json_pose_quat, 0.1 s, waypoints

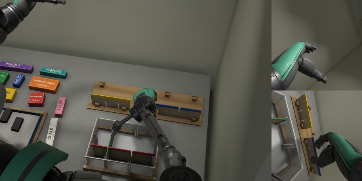R 540 -248 115, 38 -31 -87, 64 77 1, 34, tips 15 22 124, 24 71 125, 6 72 125, -10 40 66, -21 39 60. L 501 32 555, 58 -81 12, -78 -59 -23, 96, tips 15 12 123, 21 -106 124, 4 -106 125, -13 -107 122, -28 -104 102. Camera -200 -545 1158, 58 28 -76, 45 -89 2
{"right": {"position": [0.540, -0.248, 0.115], "rotation": [0.239, 0.330, 0.909, -0.083], "gripper": 0.034, "thumb": [0.015, 0.022, 0.124], "index": [0.024, 0.071, 0.125], "middle": [0.006, 0.072, 0.125], "ring": [-0.010, 0.040, 0.066], "little": [-0.021, 0.039, 0.060]}, "left": {"position": [0.501, 0.032, 0.555], "rotation": [0.262, 0.551, -0.371, 0.700], "gripper": 0.096, "thumb": [0.015, 0.012, 0.123], "index": [0.021, -0.106, 0.124], "middle": [0.004, -0.106, 0.125], "ring": [-0.013, -0.107, 0.122], "little": [-0.028, -0.104, 0.102]}}

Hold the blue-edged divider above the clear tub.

{"right": {"position": [0.576, -0.269, 0.112], "rotation": [0.271, 0.440, 0.846, -0.133], "gripper": 0.035, "index": [0.023, 0.072, 0.125], "middle": [0.006, 0.071, 0.125]}, "left": {"rotation": [0.264, 0.555, -0.370, 0.696]}}
